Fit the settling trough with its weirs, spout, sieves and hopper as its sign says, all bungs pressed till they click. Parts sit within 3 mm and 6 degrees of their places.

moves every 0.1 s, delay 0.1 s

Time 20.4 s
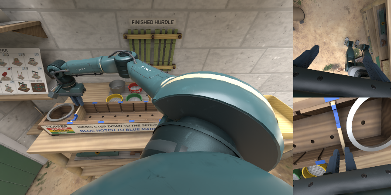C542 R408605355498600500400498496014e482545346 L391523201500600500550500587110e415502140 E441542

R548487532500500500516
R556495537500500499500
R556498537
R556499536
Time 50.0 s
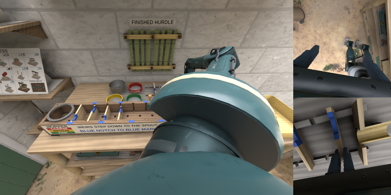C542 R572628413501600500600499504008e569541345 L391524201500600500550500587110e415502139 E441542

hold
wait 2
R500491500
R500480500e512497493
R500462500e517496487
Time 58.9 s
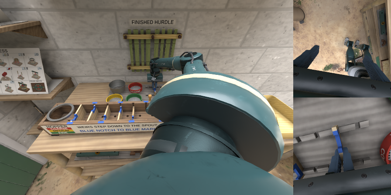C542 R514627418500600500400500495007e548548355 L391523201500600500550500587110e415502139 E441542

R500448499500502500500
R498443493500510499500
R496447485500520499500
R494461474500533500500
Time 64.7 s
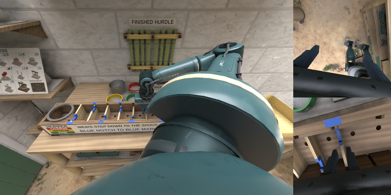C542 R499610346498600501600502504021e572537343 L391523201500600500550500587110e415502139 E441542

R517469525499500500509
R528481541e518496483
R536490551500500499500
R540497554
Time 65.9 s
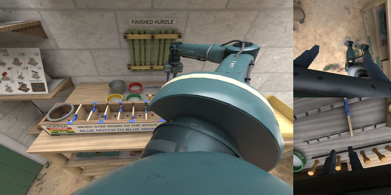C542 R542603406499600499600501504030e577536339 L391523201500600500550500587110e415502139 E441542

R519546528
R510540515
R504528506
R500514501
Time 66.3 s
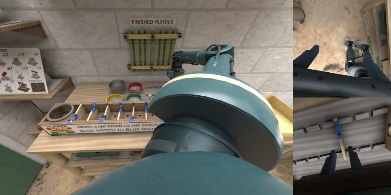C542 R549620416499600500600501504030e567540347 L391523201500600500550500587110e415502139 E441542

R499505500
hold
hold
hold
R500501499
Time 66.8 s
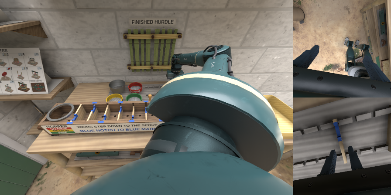C542 R549622416500600500600500504030e565541348 L391523201500600500550500587110e415502139 E441542

R501509499
R501517499
R501520499500500499500
R500519499500500499470
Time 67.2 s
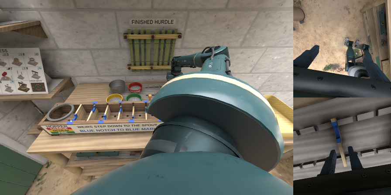C542 R549627416500600500600500504030e564542348 L391523201500600500550500587110e415502139 E441542

R500512500
hold
hold
hold
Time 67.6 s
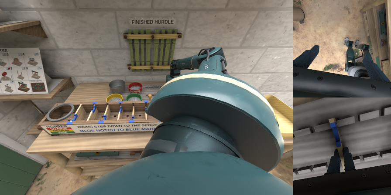C542 R549631416501600500600499504008e562543350 L391523201500600500550500587110e415502139 E441542

hold
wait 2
R501491500
R500479500
R500462500
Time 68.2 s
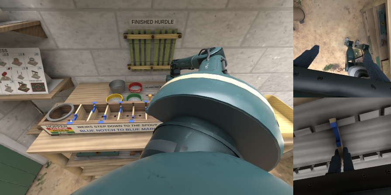C542 R549629416500600500600499504007e562543349 L391523201500600500550500587110e415502139 E441542

R499448499499499501500
R496443493499491501500
R492447486500480500500e522492484
R488461477500467500500e522496483
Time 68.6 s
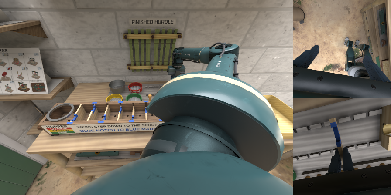C542 R549610414500600500600500510007e570538345 L391523201500600500550500587110e415502139 E441542

R485476469499457500500
R483489464499452500500
R482496464499450500500
R482500464498450500500e513497486
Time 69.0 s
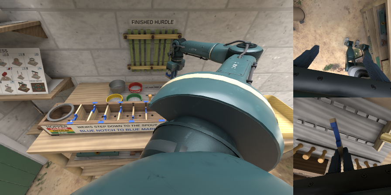C542 R542598400501600501572499570007e581535335 L391523201500600500550500587110e415502139 E441542

R482501464498450500500e513499485
R483501464499451501500e511499487
R483500464499451501500e510499488
R482500464499450500500
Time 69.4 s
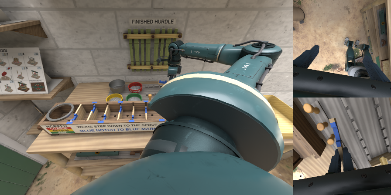C542 R536597387500600501514499599007e585534330 L391523201500600500550500587110e415502139 E441542

R482500464499450500500
R483500464499451500500
R483500464499451500500e505501493
R483501464499451500500e502503496
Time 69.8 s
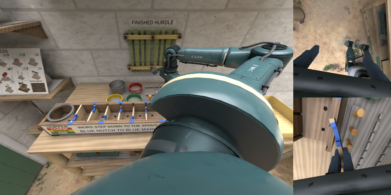C542 R527598369500600501437499577007e588534326 L391524201500600500550500587110e415502139 E441542

R483502465499451500500e502501497
R484506467499453500500
R486511470499458500500
R490516479499471500500
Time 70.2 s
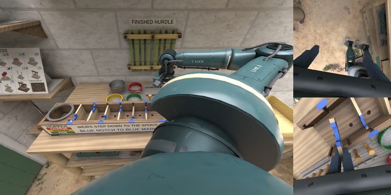C542 R521599356500600501403499525007e589533325 L391523201500600500550500587110e415502139 E441542

R494517489499485501500
R498511496e500503501
R500503499500499500500
hold
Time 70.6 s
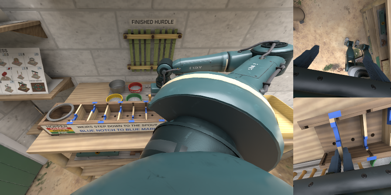C542 R518605350499600500400499496007e588533326 L391523201500600500550500587110e415502139 E441542

R500500500
hold
R498502501
R497503501501500501500
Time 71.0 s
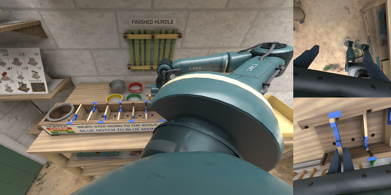C542 R518605350499600500400499496007e588533326 L391523201500600500550500587110e415502139 E441542

R498507501
R500512500
R500518500
R500524500
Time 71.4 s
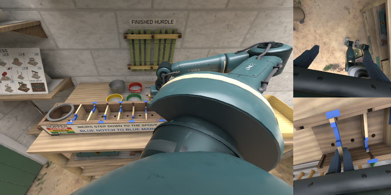C542 R517609350498600501400498496007e587533327 L391523201500600500550500587110e415502139 E441542

R500532500
R501538500e490504513
R500532500e492506511
R500521500500500500500
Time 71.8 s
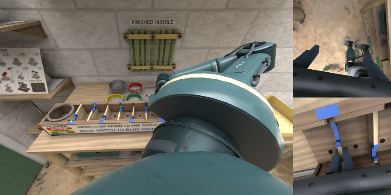C542 R517624350498600501400498497007e582535333 L391523201500600500550500587110e415502139 E441542

R501510500
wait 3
R500500500
hold
hold
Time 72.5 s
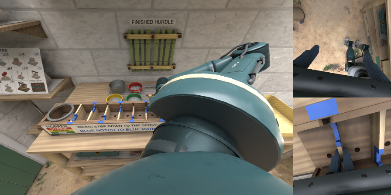C542 R517626350498600501400498496007e581535334 L391523201500600500550500587110e415502139 E441542

hold
R500500500500500500514
hold
hold
hold
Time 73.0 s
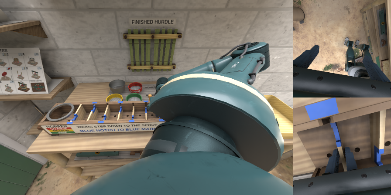C542 R517626350498600501400498496021e581535334 L391523201500600500550500587110e415502139 E441542

R500497500
R500488500
R500474500
R500457500
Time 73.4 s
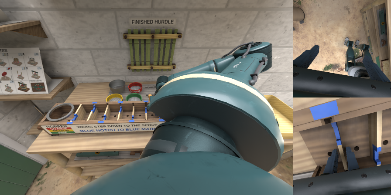C542 R517623350498600501400498496021e582534333 L391523201500600500550500587110e415502139 E441542

R502450502500503500500e515498481
R507457507500511500500
R516469515500522500500
R528481526500537500500
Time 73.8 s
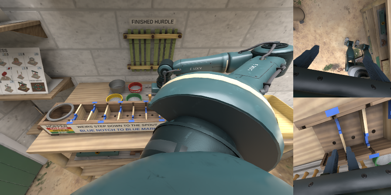C542 R520604352498600501400498507021e588533326 L391523201500600500550500587110e415502140 E441542

R535489533500547500509e510498484
R538495536500551500500e506499489
R538499535500552499500e504499493
R539500535500552499500e502501497
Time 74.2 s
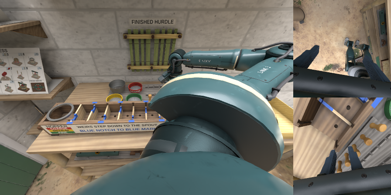C542 R534600366499600501428498569030e592532319 L391523201500600500550500587110e415501139 E441542

R539500535501552500500e500501500
R539500535501551500500e499500502
R538500535501551499500e496500507
R537500535501551499500e494502511
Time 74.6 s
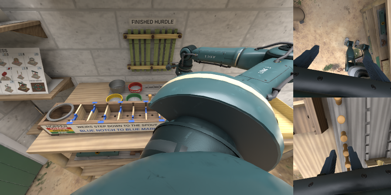C542 R551600381500600501497499600030e592532319 L391523201500600500550500587110e415502139 E441542

R538500535501552500500
R538500535501551500500
R537502535501551500500
R537505535501552500500e485508522
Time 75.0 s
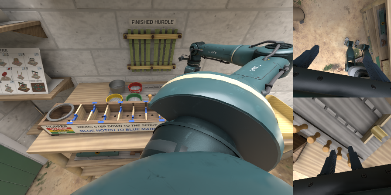C542 R567600396500600500568500574030e589533325 L391523201500600500550500587110e415502139 E441542

R536514533501549499500e481511526
R531530529500542500500e476514528
R523539522501532500500e476514527
R512533513501517499500e483512518
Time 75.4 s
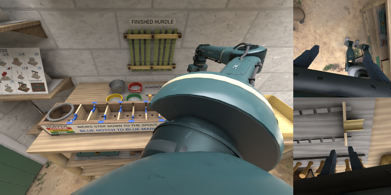C542 R582609409499600499599501514030e580537335 L391523201500600500550500587110e415502139 E441542

R505523505501506499500
R501511501
R500503500
hold
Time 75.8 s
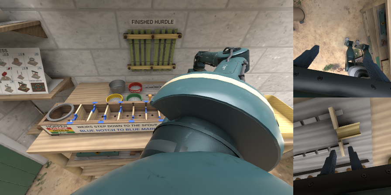C542 R584617412500600500600500504030e575541340 L391523201500600500550500587110e415502139 E441542

hold
R500509500
R500518499500499499500
R500522500
R500521500500500500470
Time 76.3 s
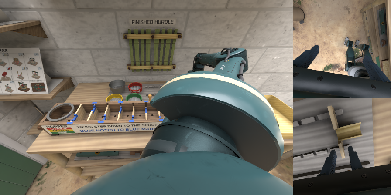C542 R584621411500600500600500504030e574541341 L391523201500600500550500587110e415502139 E441542

R500512500
R500504500
hold
hold
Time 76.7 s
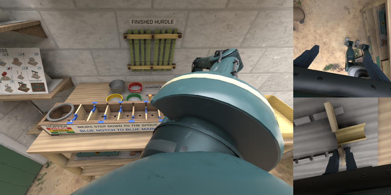C542 R584627411500600500600500504011e572543343 L391523201500600500550500587110e415502139 E441542

hold
hold
hold
R500491500
R500481500
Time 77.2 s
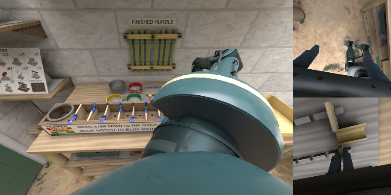C542 R584625411500600500600500504007e572542343 L391523201500600500550500587110e415502139 E441542

R500465499
R499450500
R500443500
R499445500e508491492
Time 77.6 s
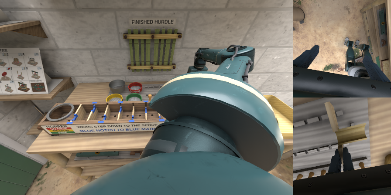C542 R584606411501600501600499505007e578537338 L391523201500600500550500587110e415502139 E441542

R499459500
R500474500
R500488500
hold
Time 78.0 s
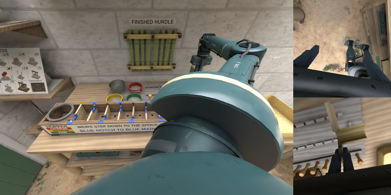C542 R584593411501600500600499505007e579535337 L391523201500600500550500587110e415502139 E441542

hold
hold
hold
B501501499
B506505491
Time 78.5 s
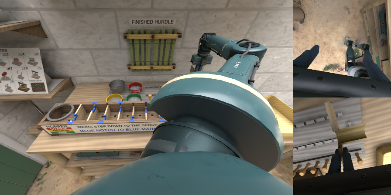C542 R584593411500600500600500505007e579535337 L391523201500600500550500587110e415502139 E441542

B515512477
B525519462
L497502500500500500500 B532525450
B536528445
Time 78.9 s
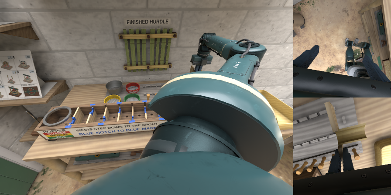C542 R584593411500600500600500505007e579535338 L391523201500600500550500587110e419502138 E441542

L500500500 B536528446
B531524453
B522518465
B512510480
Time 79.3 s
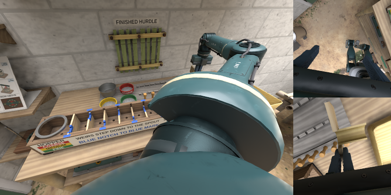C542 R584593411501600500600499505007e580535337 L391523201500600500550500587110e416502139 E441542

hold
hold
hold
hold
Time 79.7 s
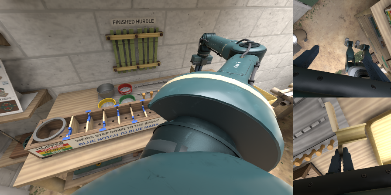C542 R584593411500600500600500505007e579535337 L391523201500600500550501586110e415502139 E441542

hold
hold
hold
R497493497
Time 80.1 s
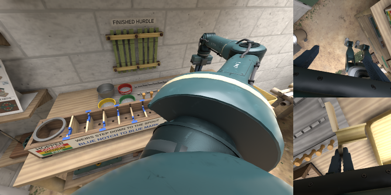C542 R584593411500600500600500505007e579535337 L391523201500600500550500587110e415502139 E441542

R493486491500499500500
R483484477500497500500
R472486464500496500500
R464490455500495500500e525491465
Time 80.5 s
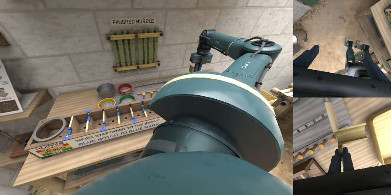C542 R579588405501600501600499508007e583533332 L391523201500600500550501587110e415502139 E441542

R461495452499494501500e520495469
R460499451499494501500e516497472
R460500451499494500500e512496476
R460500451499494500500e510496478
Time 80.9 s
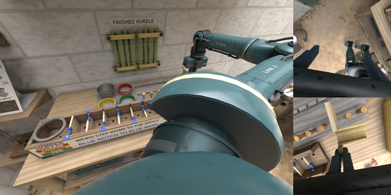C542 R560586382501600501598499517007e594529315 L391523201500600500550501587110e415502139 E441542

R460501450499495501500e508497481
R461504451499495501500e506500486
R462509452499494501500
R466521458499495500500
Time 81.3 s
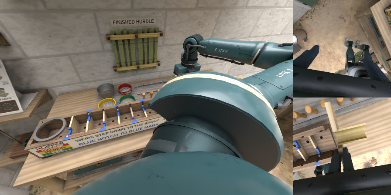C542 R543588361501600501597499525007e596528309 L391523201500600500550500586110e415502139 E441542

R472530466499496500500
R483529479
R493522491500499501500e499503503
R498512498e499504502
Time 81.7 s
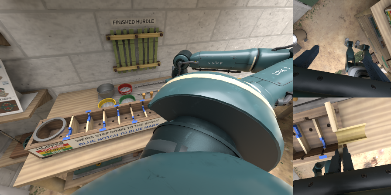C542 R536599351501600500596499529007e596528310 L391523201500600500550500587110e415502139 E441542

Re500503501
hold
hold
R502502500
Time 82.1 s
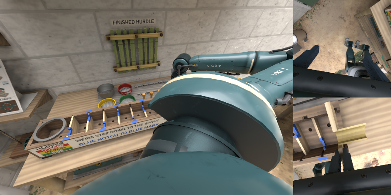C542 R535600351501600500596499529007e596529311 L391523201500600500550500586110e415502139 E441542

R502503500
R502507500500500501500
R501512500
R501518500
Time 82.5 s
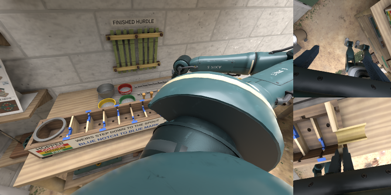C542 R536603351500600500596500529007e596529310 L391523201500600500550500587110e415502139 E441542

R500524500
R501533500e495506511
R501538500e494508514
R501532500e494507513
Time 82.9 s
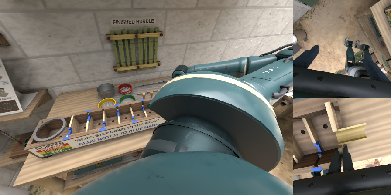C542 R536614351500600500596500529007e595529313 L391523201500600500550500587110e415501139 E441542

R501521500
R501510500
hold
R501501500
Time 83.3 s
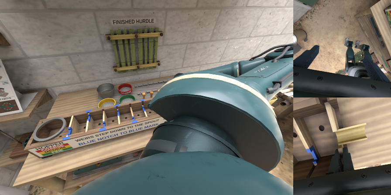C542 R536622351499600500596501529007e593531317 L391523201500600500550500587110e415502140 E441542

hold
R500500500500500500500
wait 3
R500500500500500500514
hold
hold
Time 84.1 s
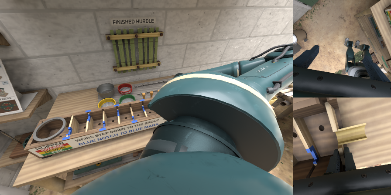C542 R536622351499600500596501529021e593531317 L391523201500600500550500587110e415502139 E441542

hold
hold
R500493500500500499500
R501484500
R500471500
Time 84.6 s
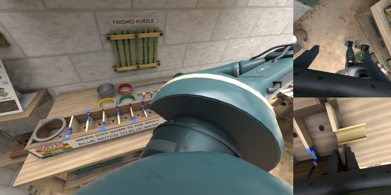C542 R536621350500600500596500529021e593531317 L391523201500600500550500587110e415501139 E441542

R501460501
R508461510e506497485
R517470522500500500515e505500489
R528481536e501501497
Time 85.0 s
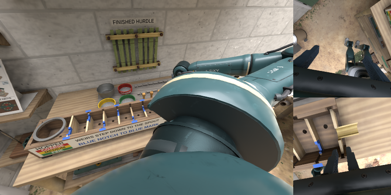C542 R539605354500600500596500529021e596529310 L391523201500600500550500587110e415501140 E441542

R536490545e499502503
R540495549e496504510
R541498550e494505515
R540500550e492506519
